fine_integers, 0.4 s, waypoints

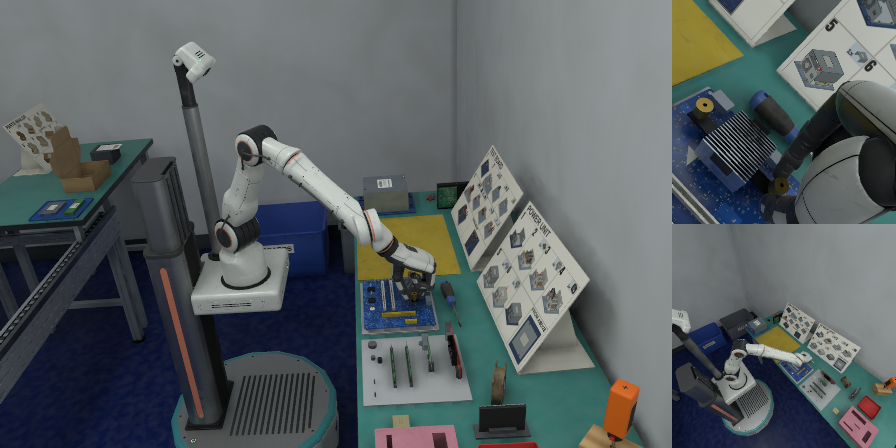R 610 -266 52, 0 -1 -100, 96 28 -1, 6, tips 23 47 176, 23 85 178, 9 64 99, -14 59 88, -31 58 79. Base. Camera 513 -1717 1048, -7 89 -46, 100 3 -9
61012,-26610,5179,18775,25150,-149,563,2271,4719,17643,2258,8467,17769,914,6357,9895,-1430,5941,8790,-3114,5804,7914,0,0,0

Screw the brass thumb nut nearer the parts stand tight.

61017,-26607,5180,18784,25148,-157,159,646,5120,17648,3656,8119,17768,909,6343,9890,-1435,5941,8812,-3049,5812,7864,0,8,0
